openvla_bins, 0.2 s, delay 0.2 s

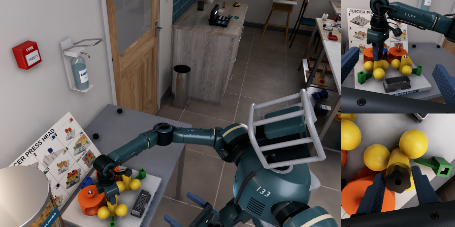R -247 347 1064, -3 77 64, 54 55 -64, 40. L 30 312 860, -76 -37 53, 64 -39 66, 110. Base. Camera 1078, 4 -78 -62

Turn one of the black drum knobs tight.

128 128 128 127 147 144 0 128 128 128 128 128 128 255 128 128 128
